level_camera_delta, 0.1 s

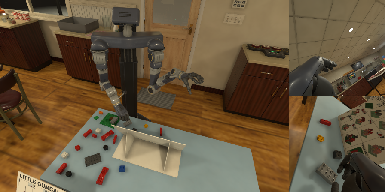R -131 905 867, -1 100 0, 70 1 -72, 12, tips 18 27 106, 18 66 108, 7 43 73, -10 41 65, -21 39 58. L 319 560 814, 33 37 -87, -13 93 35, 96, tips 15 12 123, 21 -106 124, 4 -106 125, -13 -107 122, -28 -104 102. Base. Camera 955, 2 61 79, 100 -3 0

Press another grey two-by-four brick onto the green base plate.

R519515496499514499501t500500500i500500500m500500500r500500500l500500502 L500500500 B500500500
